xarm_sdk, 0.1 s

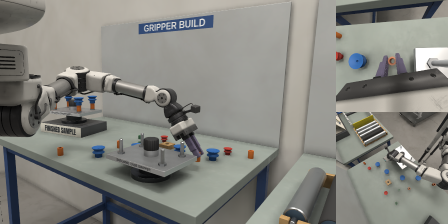R 704 -277 56, 13 -56 -82, -97 -22 0, 20. Base. Camera -42 -733 335, 77 61 -16, 62 -78 2
arm.set_servo_cartesian([703.7, -277.4, 56.4, 179.8, -34.9, -76.9])
arm.set_gripper_position(157)
base.move(0.0, 0.0, 0.0)

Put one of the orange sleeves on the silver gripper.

arm.set_servo_cartesian([703.7, -277.9, 69.5, 179.8, -34.9, -76.9])
arm.set_gripper_position(0)
base.move(-0.2, -0.1, 0.0)
